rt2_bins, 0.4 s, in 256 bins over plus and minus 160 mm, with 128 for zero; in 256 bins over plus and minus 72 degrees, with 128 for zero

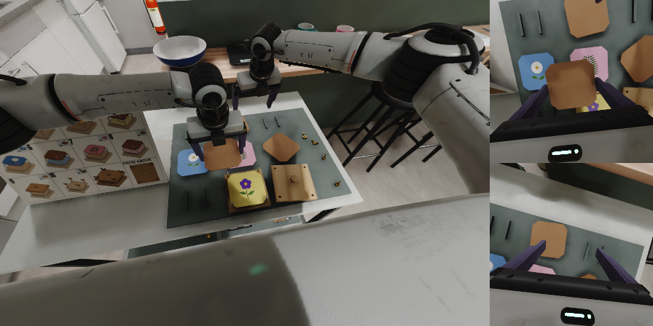R 651 -137 106, 29 4 -96, 13 -99 0, 128. L 461 5 98, 16 1 -99, 4 -100 0, 117. Base. Head -10 57. Camera 138 -12 528, 53 -10 -84, -18 -98 0

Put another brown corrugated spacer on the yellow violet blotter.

0 128 128 128 128 128 128 0 67 92 126 128 127 126 24 128 128 128 128 128
